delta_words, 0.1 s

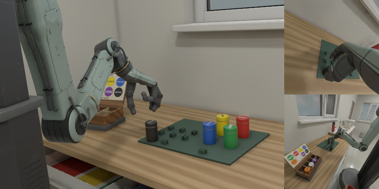R -24 346 1229, -1 100 1, 91 0 42, 58, tips 20 17 149, 30 94 151, 9 94 150, -14 48 80. Base. Camera 1274, -2 23 97, 100 8 0

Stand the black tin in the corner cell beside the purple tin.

R right 20 down 7 near 20 tipaway 0 open 1t500500500i500500500m500500500r500500500 B500500500
